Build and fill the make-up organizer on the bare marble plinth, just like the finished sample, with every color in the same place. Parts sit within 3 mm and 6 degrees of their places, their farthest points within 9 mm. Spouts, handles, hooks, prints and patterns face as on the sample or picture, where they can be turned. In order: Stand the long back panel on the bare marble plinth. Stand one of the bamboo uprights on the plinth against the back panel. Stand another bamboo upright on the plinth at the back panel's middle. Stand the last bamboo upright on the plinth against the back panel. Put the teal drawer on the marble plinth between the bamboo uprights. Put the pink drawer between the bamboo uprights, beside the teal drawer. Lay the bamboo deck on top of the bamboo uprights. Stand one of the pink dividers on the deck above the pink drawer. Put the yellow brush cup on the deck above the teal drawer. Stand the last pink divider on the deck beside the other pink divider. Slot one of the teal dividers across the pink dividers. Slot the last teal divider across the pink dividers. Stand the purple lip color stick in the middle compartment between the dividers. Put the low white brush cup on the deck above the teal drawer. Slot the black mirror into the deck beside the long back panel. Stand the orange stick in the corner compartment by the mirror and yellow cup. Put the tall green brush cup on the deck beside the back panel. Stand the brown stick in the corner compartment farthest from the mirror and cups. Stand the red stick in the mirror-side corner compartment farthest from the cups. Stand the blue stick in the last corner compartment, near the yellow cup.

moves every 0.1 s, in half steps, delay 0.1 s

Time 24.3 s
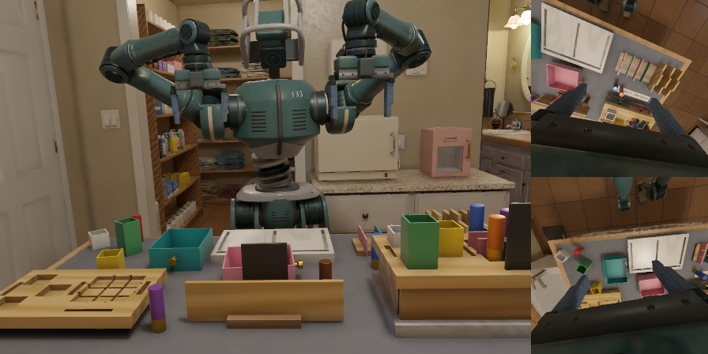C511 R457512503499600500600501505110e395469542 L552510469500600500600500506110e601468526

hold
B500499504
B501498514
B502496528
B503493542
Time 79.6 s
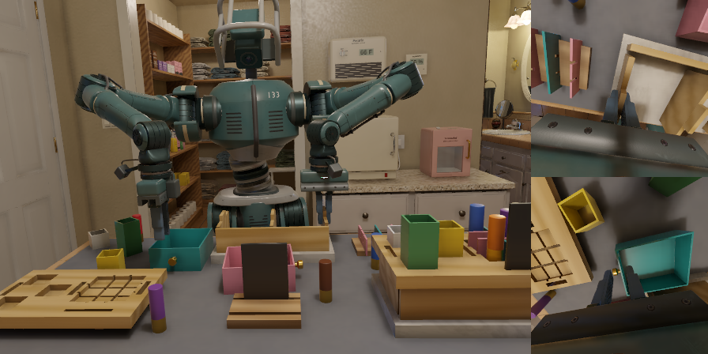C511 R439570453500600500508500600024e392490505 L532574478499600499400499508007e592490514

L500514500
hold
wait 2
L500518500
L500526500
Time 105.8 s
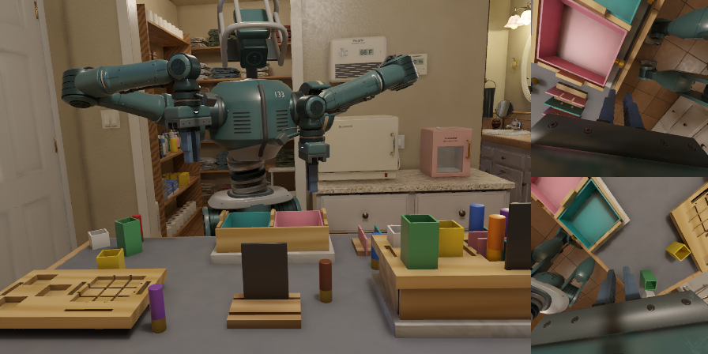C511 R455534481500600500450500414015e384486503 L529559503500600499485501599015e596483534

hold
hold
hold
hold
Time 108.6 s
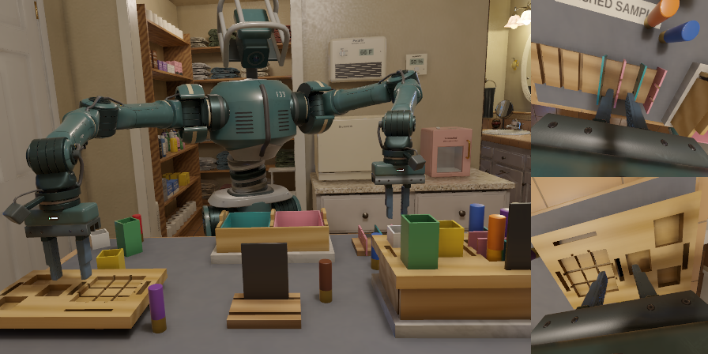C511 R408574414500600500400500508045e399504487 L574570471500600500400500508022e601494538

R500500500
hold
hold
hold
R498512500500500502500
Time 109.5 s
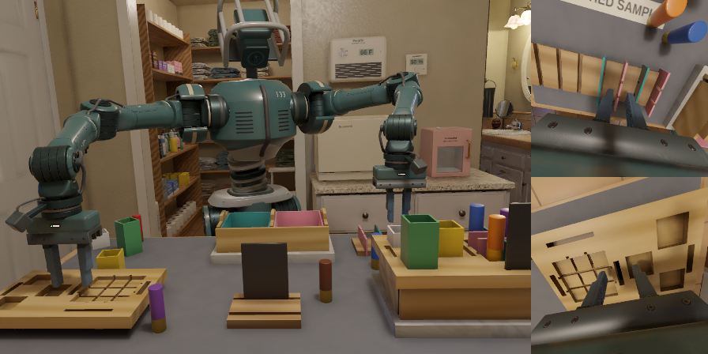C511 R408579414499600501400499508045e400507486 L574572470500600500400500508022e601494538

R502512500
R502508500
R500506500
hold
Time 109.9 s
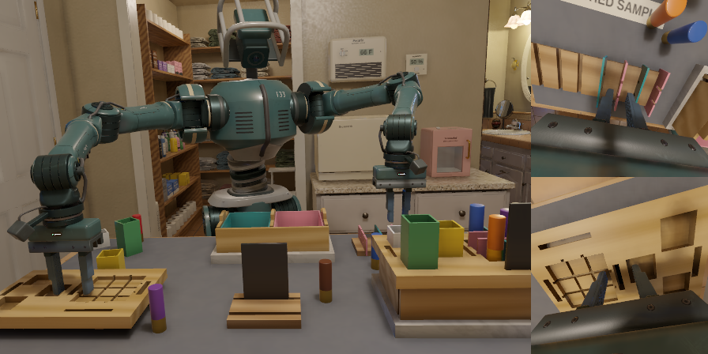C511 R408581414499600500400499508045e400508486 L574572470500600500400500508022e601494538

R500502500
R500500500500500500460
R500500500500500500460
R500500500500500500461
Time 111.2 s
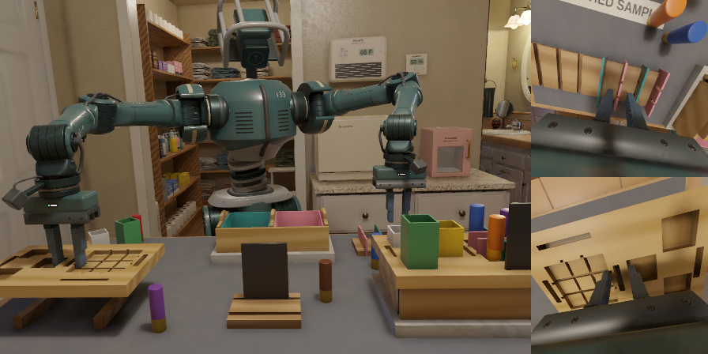C511 R409563415498600500400498508030e396498489 L574572470500600500400500508022e601494538

R572454553e472468525
R587480562e477480520
R594496567
R594496567
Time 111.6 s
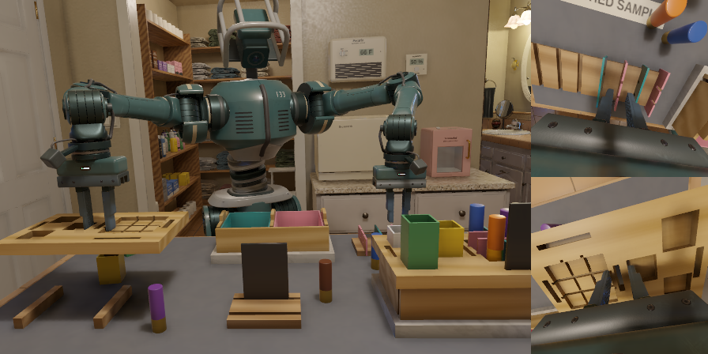C511 R422555424498600500400498508030e392494492 L574572470500600500400500508022e601494538

R594498567
R596496568
R596496568
R594496567e523484487
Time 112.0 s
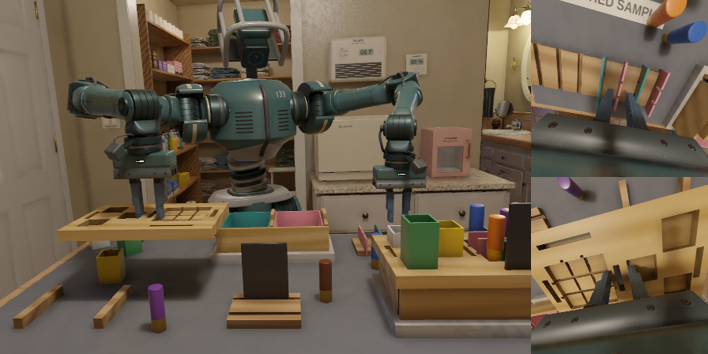C511 R444555440499600500400499508030e392493492 L574572470500600500400500508022e601494538

R594496567e532480482
R594496567
R594496567
R592496567
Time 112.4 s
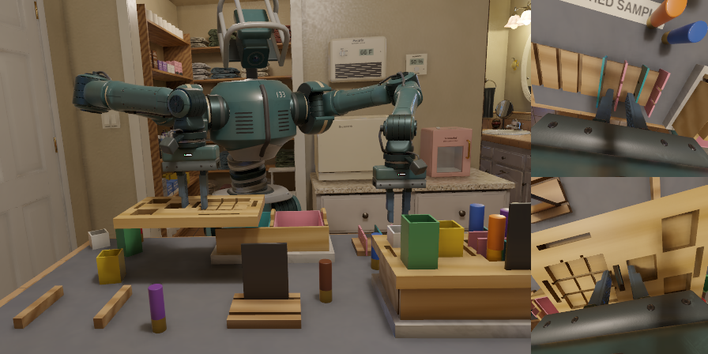C511 R464554454499600500400499508030e400489488 L574572470500600500400500508022e601495538

R592496567502498498500
R594496567
R594496565e575482475
R590500565e574482479
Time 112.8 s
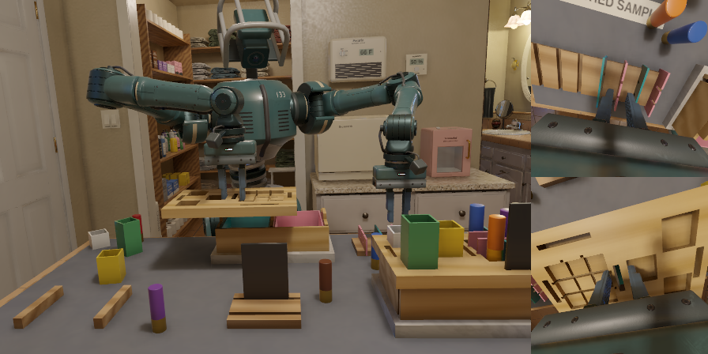C511 R481554466499600500400499508030e409487484 L574572470500600500400500508022e601495538

R579512558e571492483
R564526547e563504485
R537526527e539508490
R514520511e515508495
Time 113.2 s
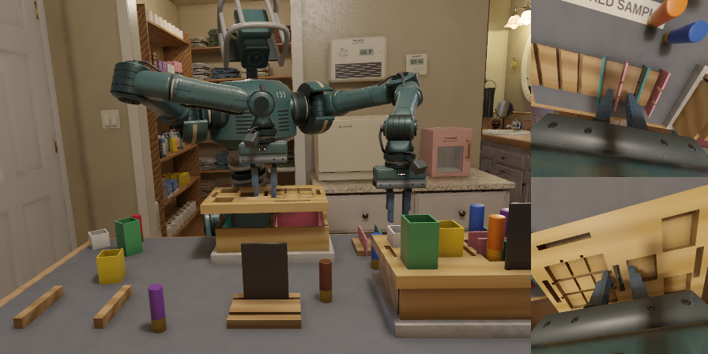C511 R499558479499600500400499507030e427486480 L574572470500600500400500508022e601494538

R502510502e502506498
hold
hold
hold
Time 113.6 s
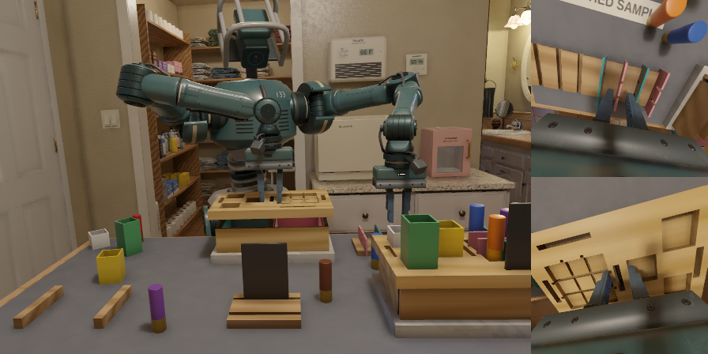C511 R500560480500600500400500507030e427487479 L574572470500600500400500508022e601495538

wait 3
R500502498
R501506496498500500500
R501510496
R500508498
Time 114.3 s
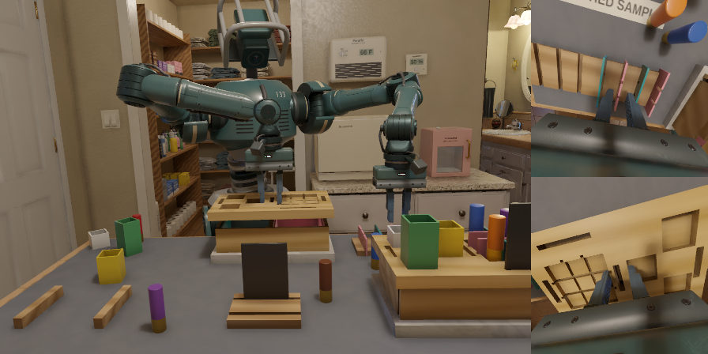C511 R500561479500600500400500507030e427488479 L574572470500600500400500508022e601495538

R500508500
R500506500
R500506500
R500504500
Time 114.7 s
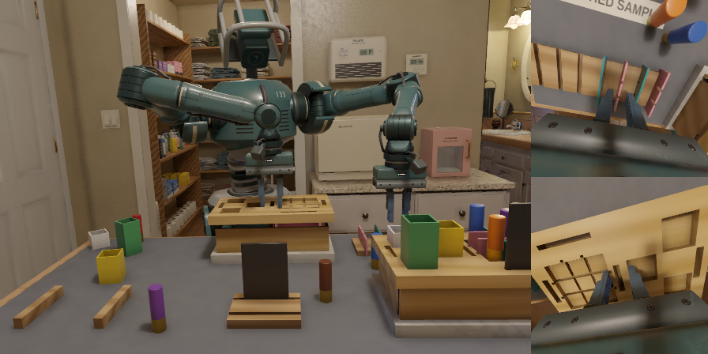C511 R500564479500600500400500507030e428489479 L574572470500600500400500508022e601495538

R500504502
R500504500
R502504500
R502504500
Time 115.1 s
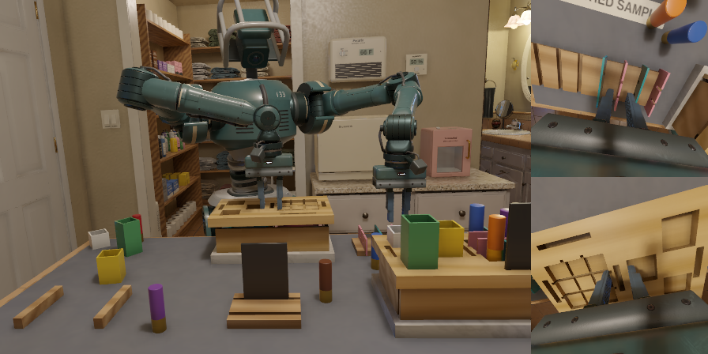C511 R500564479501600500400501508030e427489479 L574572470500600500400500508022e601495538

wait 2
R502510500
R502516500
R502520500
R498518500
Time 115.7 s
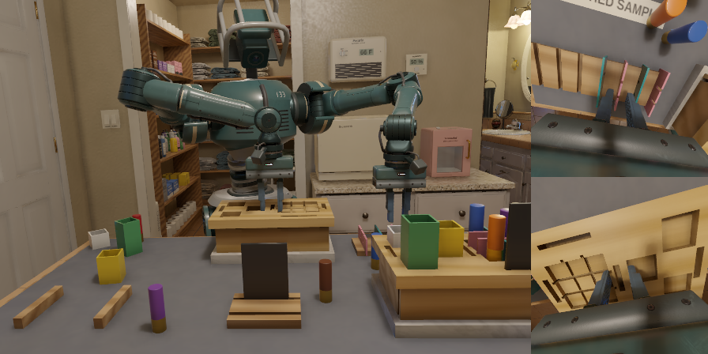C511 R500566479500600500400500507031e428490479 L574572470500600500400500508022e601495538

R498518500
R498524500
hold
R498524500
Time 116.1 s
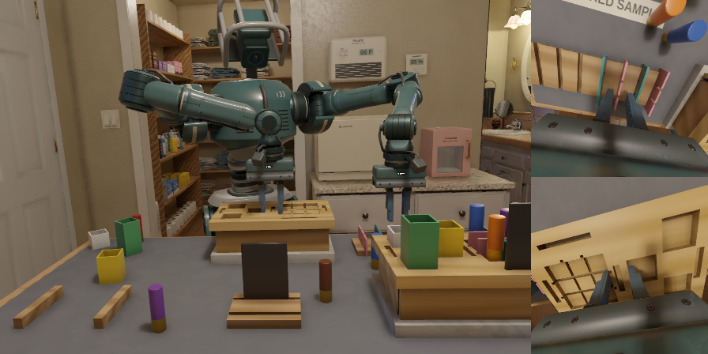C511 R500567479500600499400500507030e428491478 L574572471500600500400500508022e601494538

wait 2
R498510500
R498498500
R498496500
R498498500502500500512
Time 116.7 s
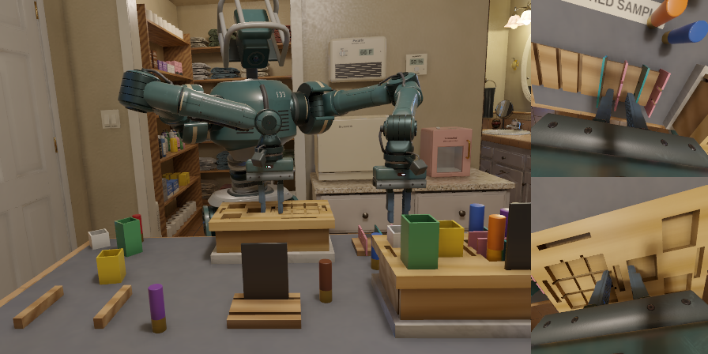C511 R500567479500600499400500507030e428490478 L574572470500600500400500508022e601495538

hold
hold
hold
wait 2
L498514500500498500500
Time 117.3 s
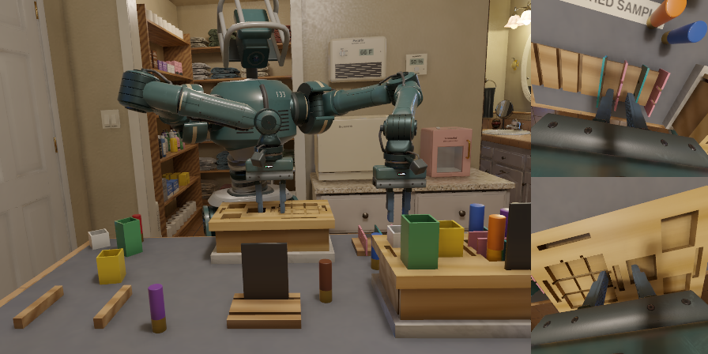C511 R500567479500600500400500507042e428490478 L574572470500600500400500508022e601495538

L498526500
L498536500
L500536500
L500534500
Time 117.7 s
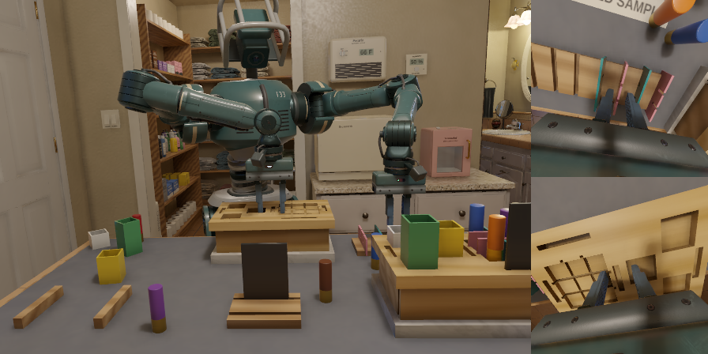C511 R500567479500600500400500507042e428490478 L574578470500600500400500507022e600498536

L500524498
L500516500
L500510500
hold
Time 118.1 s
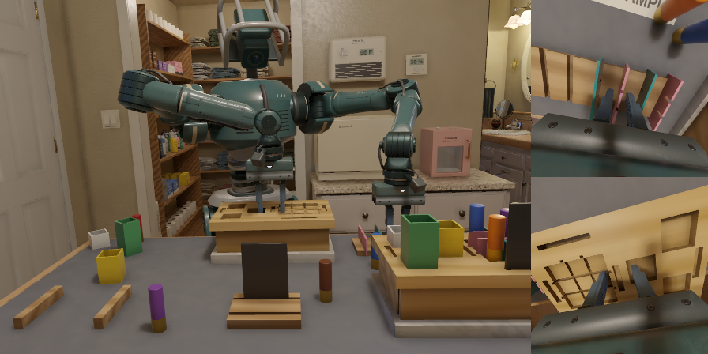C511 R500567479500600500400500507042e428490478 L574582470500600500400500507022e600500536

hold
L500500500500500500478
hold
hold
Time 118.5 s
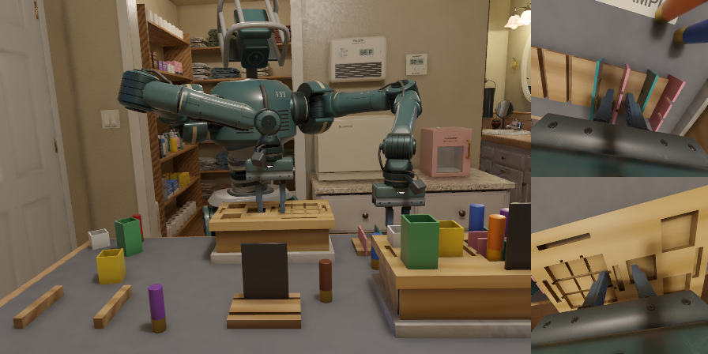C511 R500567479500600500400500507042e428490478 L574583470500600500400500507017e600500536

hold
hold
hold
R494468499500500500520 L500474500
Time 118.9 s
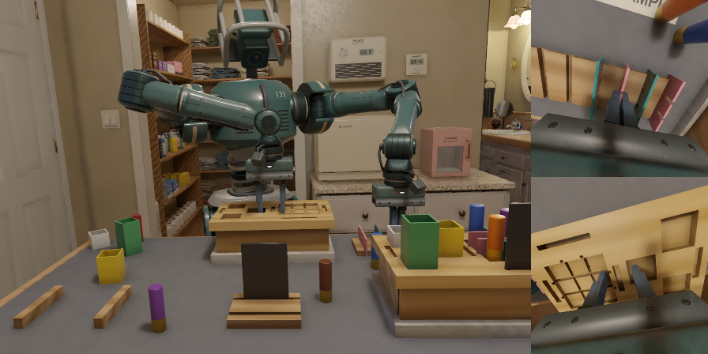C511 R500567479500600500400500507042e428490478 L574583470500600500400500507003e600500536

R483438494 L496446501500502500500
R452440484500496500500e447470517 L485424503500512500500
R420466470500494500500e424486522 L471424504500522500500
R400490460500492500500e408504527 L459440501500530500500
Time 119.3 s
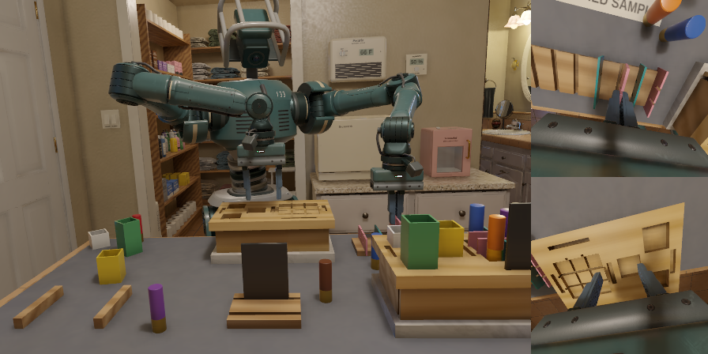C511 R491556475500600500400500505062e417486482 L571569471500600500401500515003e600493537

R395504457500492500500e403516532 L453462502502536498500
R392512458500492502500e410520536 L454474504502538498500
R392512458500494502500e415520541 L452474504502536500500
R394512459500494500500 L452474504502536500500
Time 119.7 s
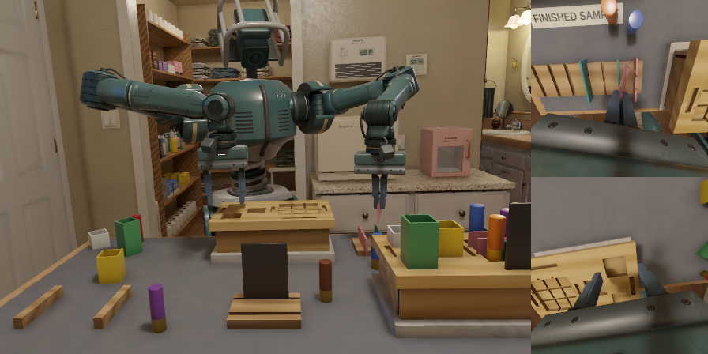C511 R468558467500600500400500500062e398490489 L561562471501600501409500540003e597490535

R395510457500492500500 L453474502500536500500e478480487
R393512456500492502500 L452476504500538500500
R392510458500492502500 L452476504502538500500
R394512459500494500500 L452478504502536498500
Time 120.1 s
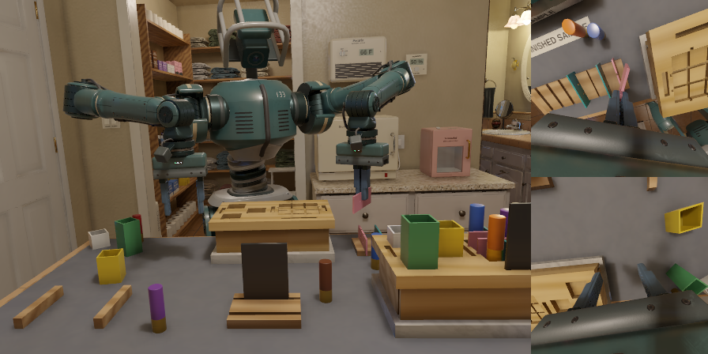C511 R448560459499600500400499495062e387494497 L552557472501600501421500561003e594487533

R394510459498494500500 L453482502500536498500
R394510459498492502500 L452486504500536500500
R398514459500492502500e475510529 L452488504500536500500
R410526464500494500500e483508521 L453490502500538500500
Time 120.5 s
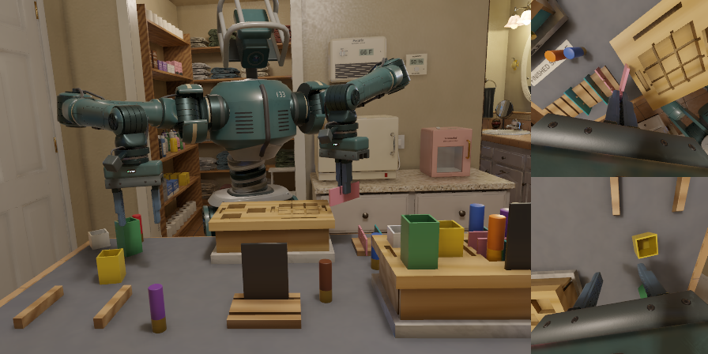C511 R426562450500600500401500490062e377499506 L542554473502600501440500580003e589485530

R429536470500496500500 L453492502500538498500
R457534482 L453492502500536498500
R483526492 L454490502500536498500
L454490504502536500500
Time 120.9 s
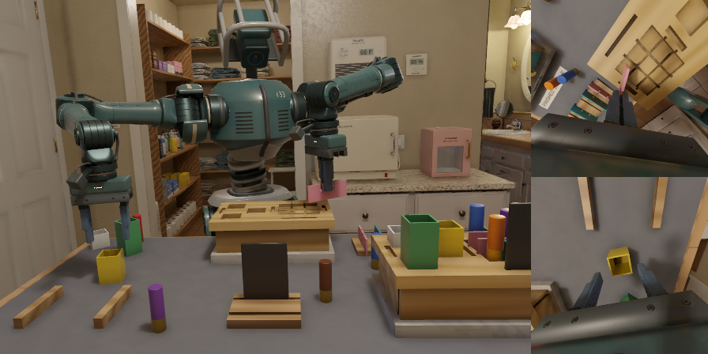C511 R413569445500600501401500487062e375500508 L532552473504600501464501593003e583485527

R500504500 L452492504500536500500
L451492502500536498500
L453494502500536498500
L458508503500534500500
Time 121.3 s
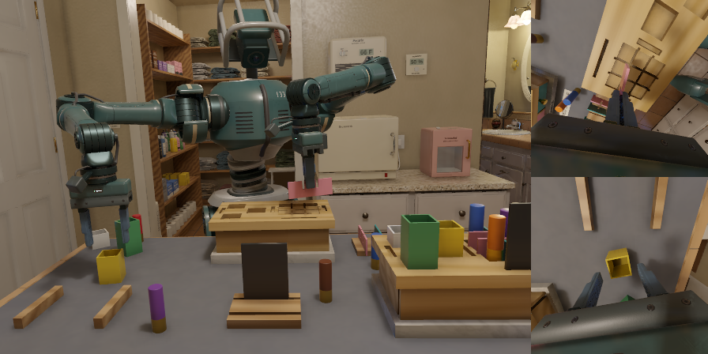C511 R413570445499600500401499487062e375501508 L522550474505600500490500599003e577485523

L465522503500528500500
L477526501500516500500
L492522500500506500500
L500512500
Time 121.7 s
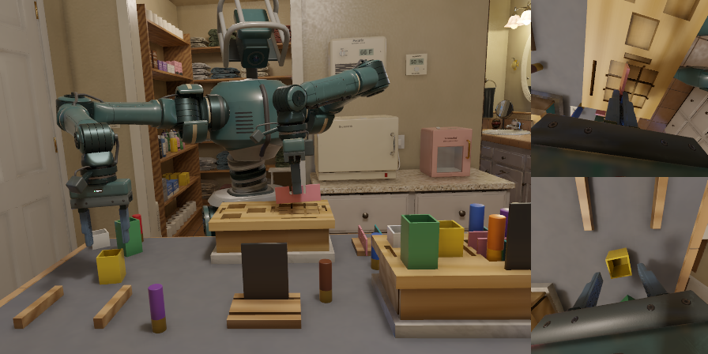C511 R413570445499600500401499487062e375501508 L515554474505600499507500600003e572487521

hold
hold
L500500500
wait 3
L502506502
L503510507
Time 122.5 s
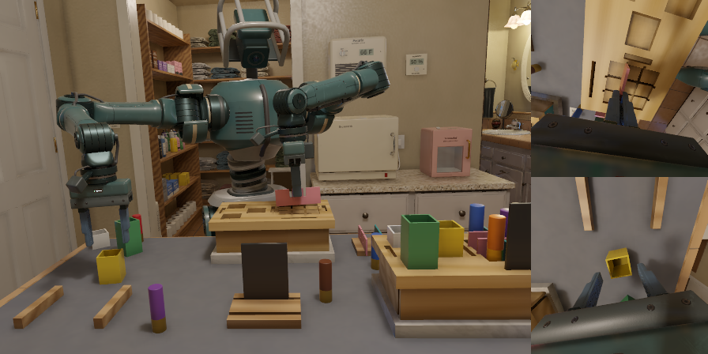C511 R413570445499600500401499487062e375501508 L515555475505600499507500600003e572488521

L501512506
L502512502
L500512500
L500510500
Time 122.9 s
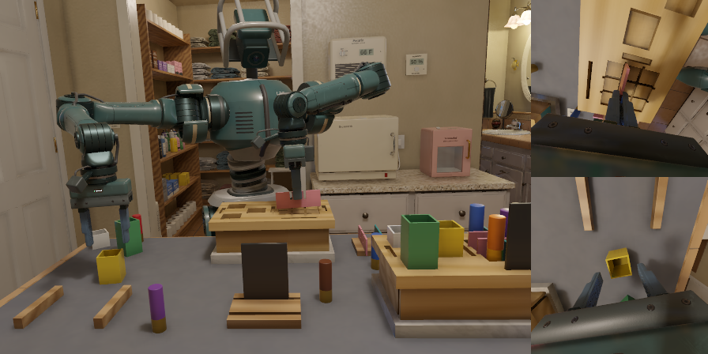C511 R413570445499600500401499487062e375501508 L516557476505600499507500600003e572489521

L498508500
L496506499
L496508499500500502500
L500512500499500504500
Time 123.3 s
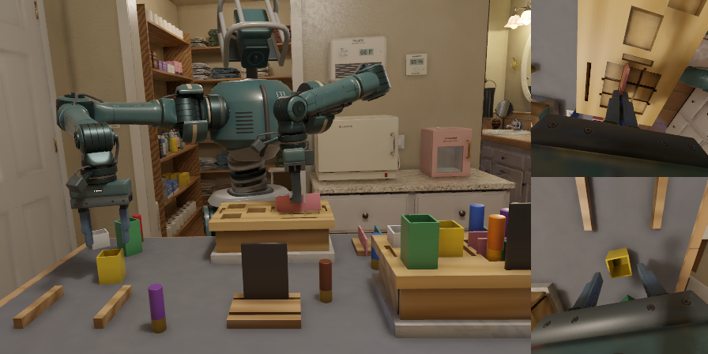C511 R413570445499600500401499487062e375501508 L515559475505600499507500600003e572490520

L502514500501500506500
L502514500501500506500
L500512500501500506500
L500510500
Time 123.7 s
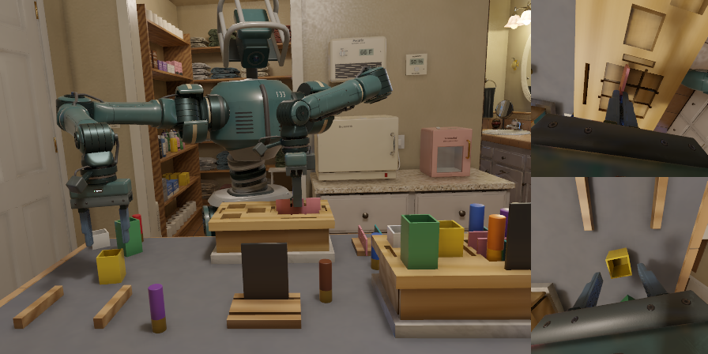C511 R413570445499600500401499487062e375501508 L516562475501600499507501600003e574492521

hold
hold
L500506500500500500513
hold
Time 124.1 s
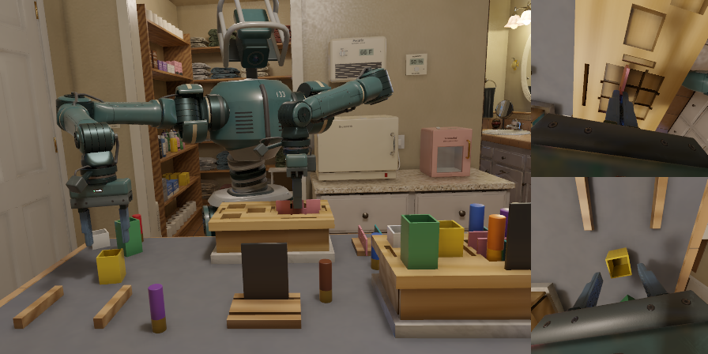C511 R413570445499600500401499487062e375501508 L516562475500600499507501600003e574492521

hold
hold
hold
hold
R500512500500502500500
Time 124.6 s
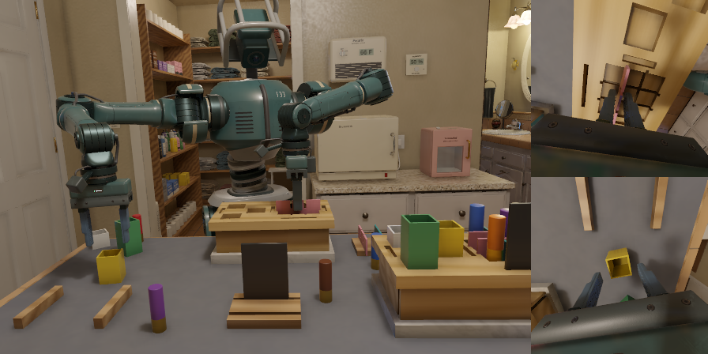C511 R413570445499600500401499487062e375501508 L516563475500600499507501600016e574492520

R502526500500504500500
R500538500
R500542500
R500538500
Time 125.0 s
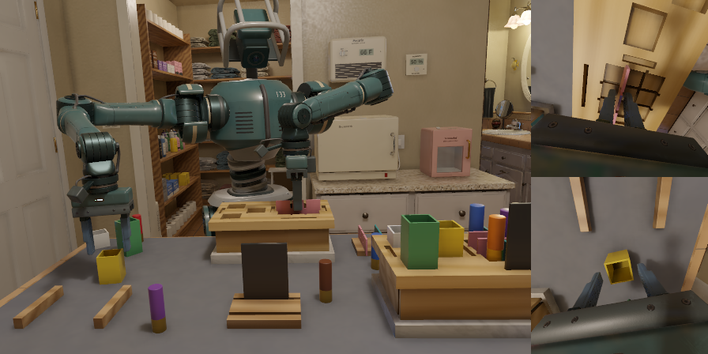C511 R413577445499600500401499489062e376502507 L516563475500600499507501600016e574492520

R500530500
R500520500
R500512500
hold
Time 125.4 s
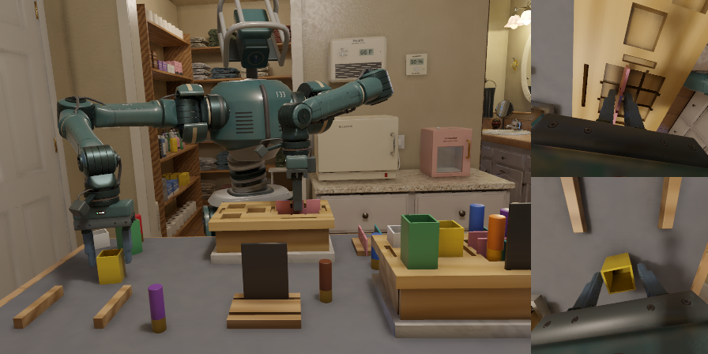C511 R413581445499600500401499489062e376503506 L516563475500600499507501600016e574492520

R500500500
R500500500500500500460
R500500500500500500460
R500500500500500500460
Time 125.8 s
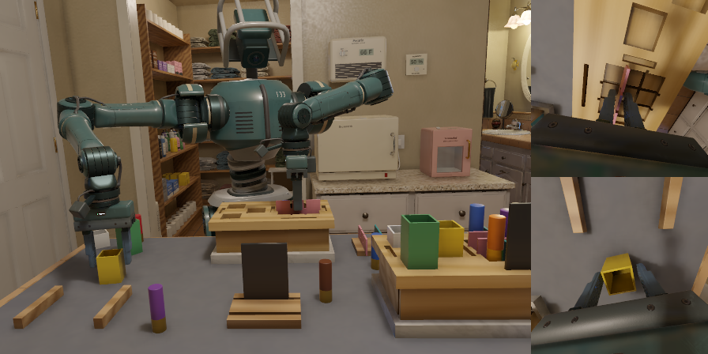C511 R413582445499600500401499489051e377503506 L516563475500600499507501600016e574492520

R500500500500500500460
R500500500500500500460
R500500500500500500490
R500500500500500500490
R500500500500500500490
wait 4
R500472502 L500468500
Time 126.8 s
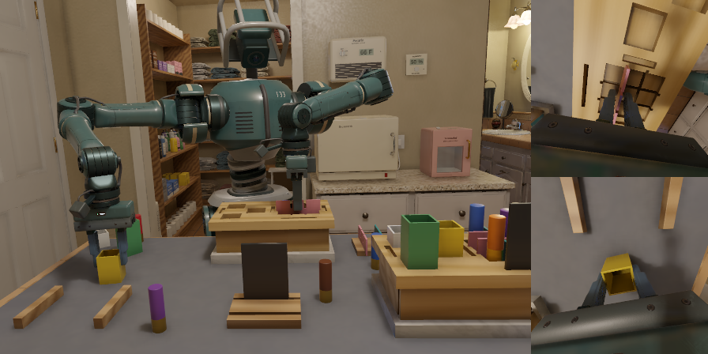C511 R413582445499600500401499489043e377503506 L516563475500600499507501600016e574492520

R503442503 L502438500500498500506
R524422511498502500500 L510424500500488500500e505456513
R548420523 L520436500500478500500e509460514
R572434534498504498500 L527464498500470500500
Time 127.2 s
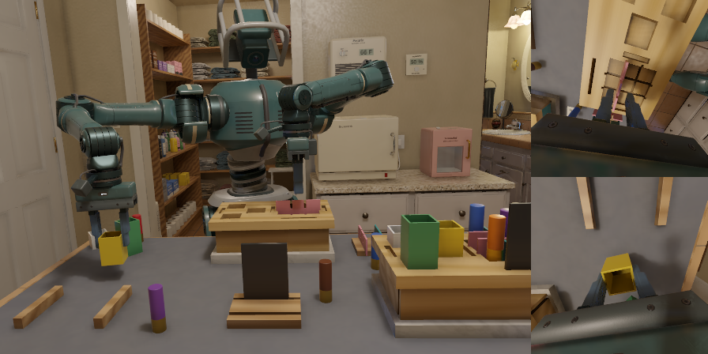C511 R418567448500600499401499490043e375501508 L518549475501600499499501600022e576485523

R589452542498506498500e513476486 L529492496502466500500
R597464544500508498500 L531508497502462500500
R597466544500506498500 L531510497500462500500
R598468546499506496500 L531510497498464500500
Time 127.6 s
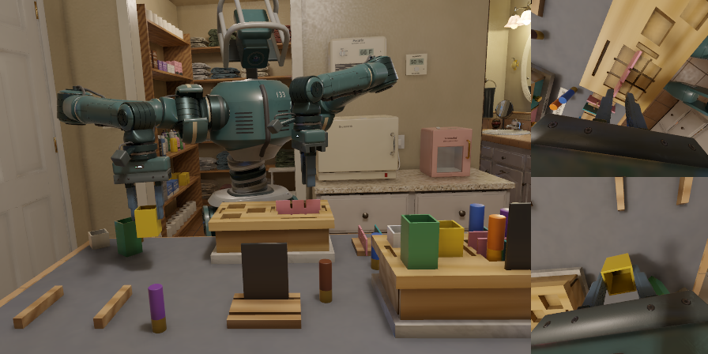C511 R437558456501600498400501495043e379496504 L524549475500600500473500596022e579484525

R598468546497506495500 L531508497500464500500
R599470544498508498500 L533508499500462500500
R599474544498508498500 L533508497500462500500
R600478546498506498500e560464458 L531510497500464500500
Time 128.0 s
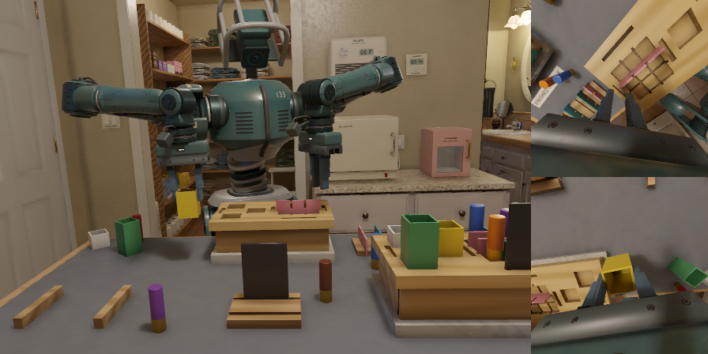C511 R458552466503600496400503500043e388491497 L531551474500600500448500585022e583484527

R600480546498506498500 L531510497500464500500
R600482546498506498500 L531510499500464500500
R598486546499508496500 L531512497500464500500
R589502542499506496500 L531516497500464500500
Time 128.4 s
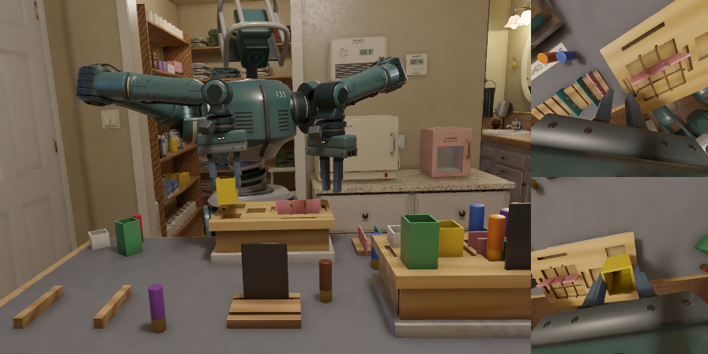C511 R479548475504600494400504505043e403484488 L538553473500600500427500568022e587485529

R573516532498504498500 L531520497500462500500
R543522518e545494483 L531522497500462500500
R517520506498502498500 L531524497500464500500
R502512500 L531526499500464500500
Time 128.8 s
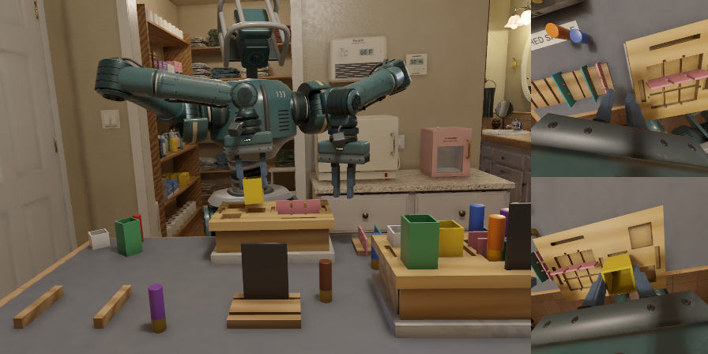C511 R490552480505600493400506507043e413483484 L544558473500600500411500546022e590486531

L531526499498464500500
L531526497500464500500e509504506
L531526497500464500500
L527536498500468500500
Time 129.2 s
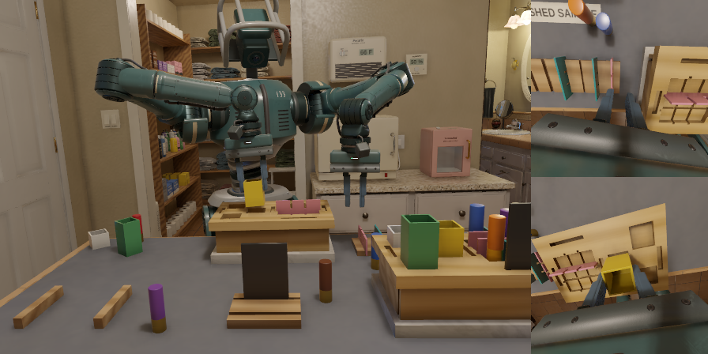C511 R490553480506600493400506507043e413483484 L551563472500600500402500521022e593488532

L523546499500474500500
L515542499500484500500
L505528497
L500514500
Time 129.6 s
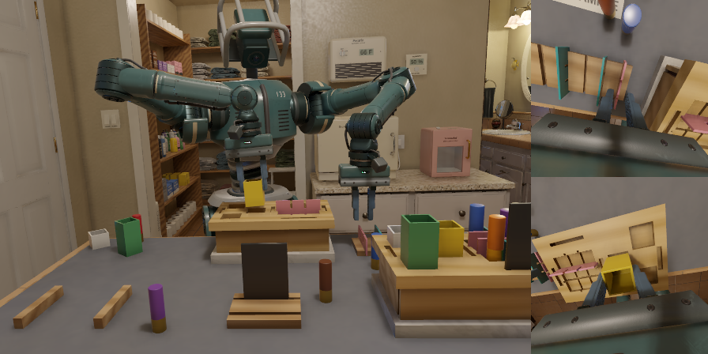C511 R490553480506600493400506507043e413483484 L554571472499600500400499508022e594491532

hold
hold
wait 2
R502504498
R502510498
